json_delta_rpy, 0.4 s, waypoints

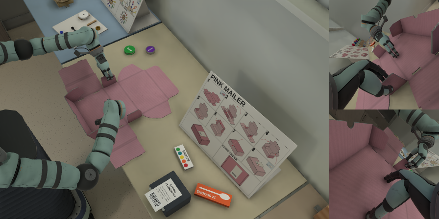R 509 -47 13, 2 3 -100, 22 97 3, 81, tips 13 -11 102, 18 89 104, 4 90 105. L 580 116 64, 5 -8 -100, -11 99 -9, 19, tips 12 -24 105, 18 -56 105, 4 -55 106. Base. Camera 289 -826 1207, 30 47 -83, 84 -54 0

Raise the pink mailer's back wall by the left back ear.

{"right": {"position": {"x": -0.5, "y": -1.0, "z": -15.8}, "rotation": {"roll": -0.7, "pitch": 0.8, "yaw": -0.3}, "grip": 0.90, "thumb": {"thumb_x": 3.4, "thumb_y": 5.3, "thumb_z": 1.0}, "index": {"index_x": 0.0, "index_y": 0.2, "index_z": -0.1}, "middle": {"middle_x": -1.8, "middle_y": -2.5, "middle_z": 2.0}}, "left": {"position": {"x": 1.5, "y": -0.9, "z": -6.0}, "rotation": {"roll": 0.0, "pitch": 0.1, "yaw": 0.0}, "grip": 0.03, "thumb": {"thumb_x": 0.6, "thumb_y": -8.4, "thumb_z": -1.6}, "index": {"index_x": 0.0, "index_y": 7.8, "index_z": -1.0}, "middle": {"middle_x": 0.0, "middle_y": 5.7, "middle_z": -1.0}}}
